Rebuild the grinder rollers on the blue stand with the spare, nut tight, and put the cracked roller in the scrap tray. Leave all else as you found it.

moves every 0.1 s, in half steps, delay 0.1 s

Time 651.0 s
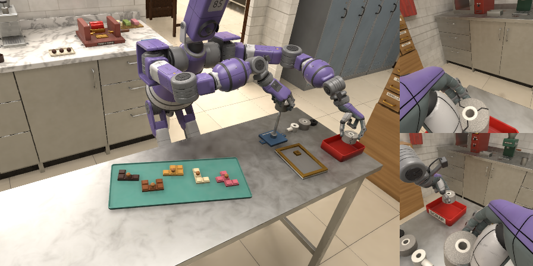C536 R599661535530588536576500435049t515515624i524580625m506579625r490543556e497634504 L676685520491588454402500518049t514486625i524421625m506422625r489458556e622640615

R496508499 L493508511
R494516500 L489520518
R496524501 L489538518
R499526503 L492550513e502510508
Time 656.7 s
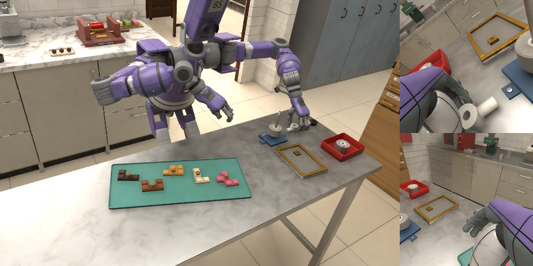C536 R532658502530588536576500435070t515504624i524589626m507589625r490540566e427641501 L628703556500600501449499586038t515480624i524428625m506427625r490460566e615644652

Lt500496500i500505500m500504500
Lt500501500i500501500m500504500
Lt500501500i500499500m500504500
Lt501491498i499505499m500503499
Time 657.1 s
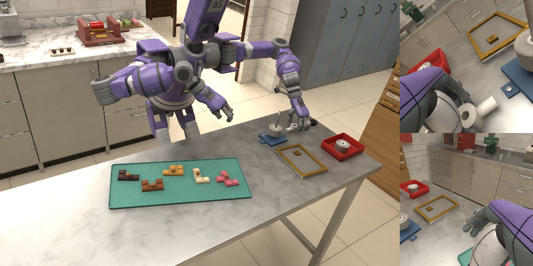C536 R532658502530588536576500435070t515504624i524589626m507589625r490540566e427641501 L628703556500600500449500586034t515479625i524430626m506431625r490460566e615644652

Lt502472492i498513496m500509496r500500497
Lt503465488i498517495m499512494
L500496500t503468489m499513495r500500497
L500482500t504468489i498518495m499514495r500500497
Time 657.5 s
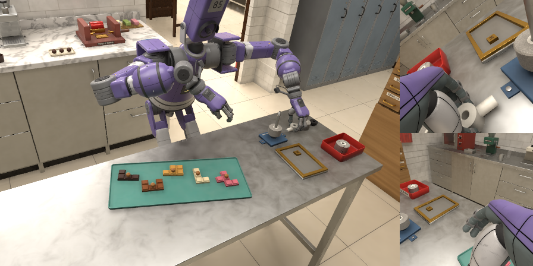C536 R532658502530588536576500435070t515504624i524589626m507589625r490540566e427641501 L629703556500600500449500586029t515476624i523431625m506432624r490460563e615644652

L500462500t504467489r500500497
L497440497t504467488r500500497
L491422492t504466487i498519494m500515494r500500497
L478410484t504465487i498520494
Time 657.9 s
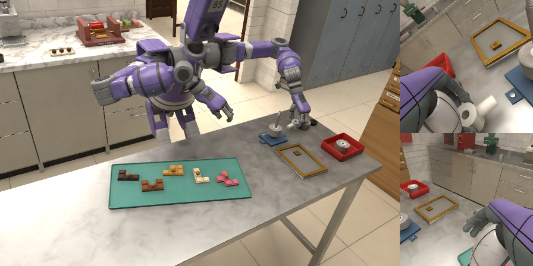C536 R532658502530588536576500435070t515504624i524589626m507589625r490540566e427641501 L628693556500600500449500586029t515476624i524431625m505432625r490460560e615643652

L467404477t504465486i498520493r500499497
L461402471t505461483i497522492m500518492e514472460
L456408468t505458481i497524491m500519491e514464453
R500500500 L445426459m499519492r500499499e514458445
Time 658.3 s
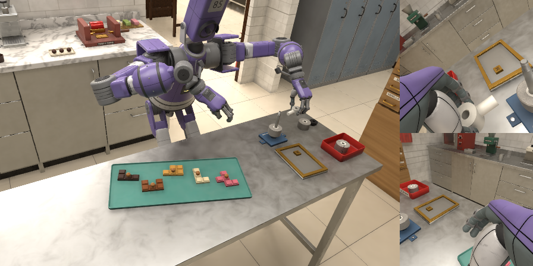C536 R532658502530588536576500435070t515504624i524589626m507589625r490540566e427640501 L621672550500600500449500586029t515475624i524431625m506432625r490459557e618637644

L432446453r500498499
L429470450i495523492
L431492449
L447504461
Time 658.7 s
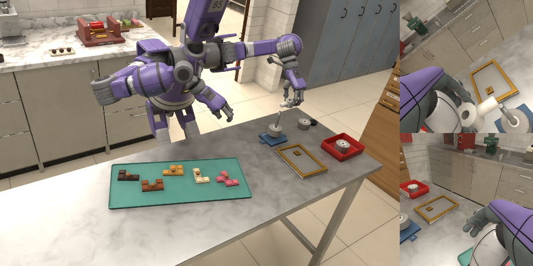C536 R532658502530588536576500435070t515504624i524589626m507589625r490540566e427640501 L608662542500600500449500586028t513475624i525432625m505432625r490457556e620631633

L467506477
L484502490
L497500497
hold
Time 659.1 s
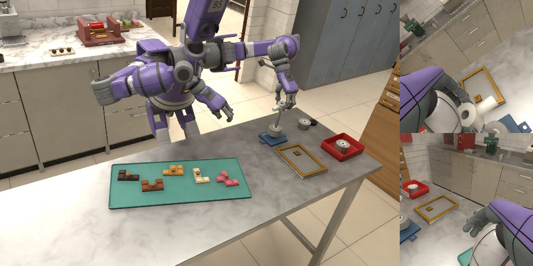C536 R532658502530588536576500435070t515504624i524589626m507589625r490540566e427640501 L600663536500600501448500586028t514475624i523431625m505432625r490457556e620628624

hold
L499510503
L499520503498502501500
L498526501
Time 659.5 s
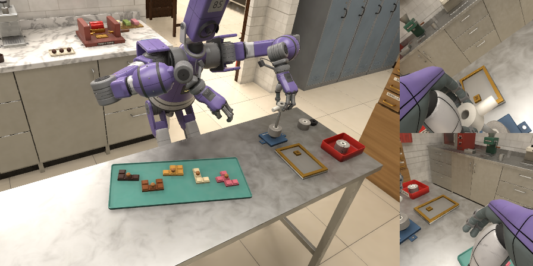C536 R532658502530588536576500435070t515504624i524589626m507589625r490540566e427640501 L600665536500600500449500586028t514475624i523431625m505432625r490457556e620629625

L500528500
L500528500
L500534500e501506504
L500546500e501510504
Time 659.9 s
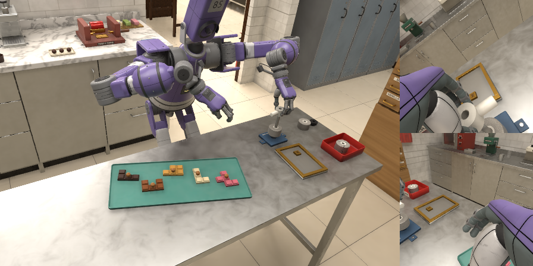C536 R532658502530588536576500435070t515504624i524589626m507589625r490540566e427640501 L600671536500600500449500586028t514475624i523431625m505432625r490457556e621631625

L500560500e501514502
L500558500e502518499
L500546500
L500534500
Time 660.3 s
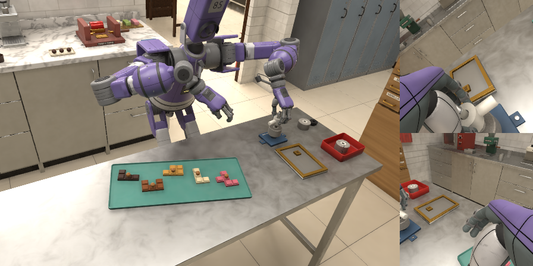C536 R532657502530588536576500435070t515504624i524589626m507589625r490540566e427641501 L600682536500600500449500586028t514475624i523431625m505432625r490457556e621634625

L501524502
hold
hold
L500500500
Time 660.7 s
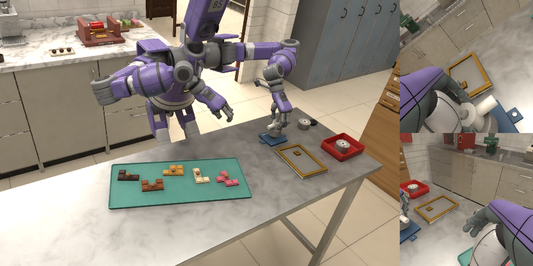C536 R532658502530588536576500435070t515504624i524589626m507589625r490540566e427640501 L600686536500600500449500586028t514475624i523431625m505432625r490457556e621636626

hold
Lt505468488i499519494m501515494
Lt501489498i500507499m500505499
Lt500501500i500499500m500499500
Lt500501500i499498500m499499500
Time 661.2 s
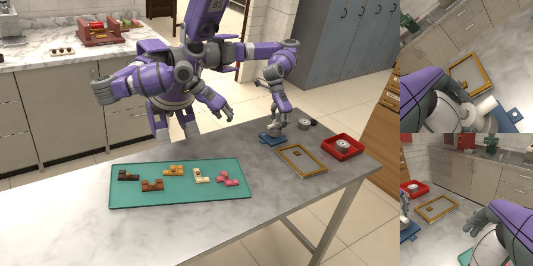C536 R532658502530588536576500435070t515504624i524589626m507589625r490540566e427640501 L600686536500600500449500586031t514477624i524430626m505431625r490457556e621636626

Lt500501500i499498500m500498500
Lt500501500i499498500m500498500
Lt500506500i500495500m500494500r500501502
Lt501507500i500493500m501493500r500501505
